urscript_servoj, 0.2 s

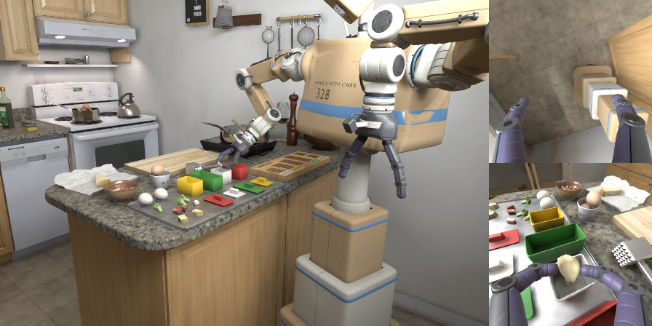R joints 39 83 -140 126 75 -25 147, 243 -461 980, 78 -8 -62, -11 -99 0, 31, tips 0 -26 130, 0 22 130. L joints 114 48 -101 133 -84 16 -95, 295 284 1140, 0 0 -100, 0 -100 0, 126, tips 0 75 146, 0 -74 147. Torso joints 660. Base. Camera 912 747 1376, -53 -81 -27, -84 54 1
servoj([0.6778, 1.4470, -2.4431, 2.2031, 1.3033, -0.4388, 2.5597]) # right
rq_move(191) # right
set_thumb([0.000, -0.026, 0.130]) # right
set_index([0.000, 0.022, 0.130]) # right
servoj([1.9887, 0.8309, -1.7674, 2.3193, -1.4638, 0.2812, -1.6648]) # left
rq_move(0) # left
set_thumb([0.000, 0.075, 0.146]) # left
set_index([0.000, -0.074, 0.147]) # left
set_torso([0.660])
set_base([0.000, 0.000, 0.0000])

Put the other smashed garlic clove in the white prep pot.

servoj([0.6410, 1.5287, -2.3670, 2.2758, 1.2437, -0.4212, 2.5306]) # right
rq_move(158) # right
set_thumb([0.000, -0.033, 0.131]) # right
set_index([0.000, 0.031, 0.130]) # right
set_base([0.000, 0.000, 0.0001])
